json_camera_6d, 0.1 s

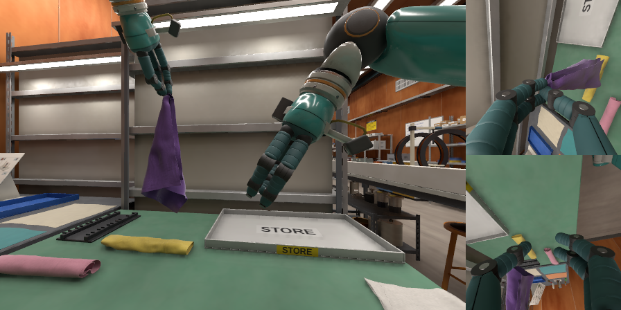R 47 52 253, -49 86 13, -33 -4 -94, 33, tips 0 -26 146, 12 25 147, -12 22 146. L -175 -166 418, 10 70 70, 1 71 -71, 0, tips 0 3 145, 12 -3 148, -12 -1 146. Base. Head 7 0. Camera 253, 0 -100 0
{"right": {"position": [0.047, 0.052, 0.253], "rotation": [0.809, 0.505, -0.299, -0.326, -0.038, -0.945], "gripper": 0.033, "thumb": [0.000, -0.026, 0.146], "index": [0.012, 0.025, 0.147], "middle": [-0.012, 0.022, 0.146]}, "left": {"position": [-0.175, -0.166, 0.418], "rotation": [0.995, -0.075, -0.061, 0.009, 0.707, -0.707], "gripper": 0.000, "thumb": [0.000, 0.003, 0.145], "index": [0.012, -0.003, 0.148], "middle": [-0.012, -0.001, 0.146]}, "base": [0.000, 0.000, 0.000], "head": [0.119, -0.001]}

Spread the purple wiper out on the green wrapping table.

{"right": {"position": [0.045, 0.053, 0.253], "rotation": [0.752, 0.602, -0.269, -0.305, -0.045, -0.951], "gripper": 0.025, "thumb": [0.000, -0.022, 0.145], "index": [0.012, 0.021, 0.146], "middle": [-0.012, 0.020, 0.146]}, "left": {"position": [-0.163, -0.166, 0.402], "rotation": [0.995, -0.075, -0.061, 0.010, 0.705, -0.709], "gripper": 0.000, "thumb": [0.000, -0.009, 0.139], "index": [0.012, 0.009, 0.142], "middle": [-0.012, 0.008, 0.142]}, "base": [0.000, 0.000, 0.000], "head": [0.119, -0.001]}
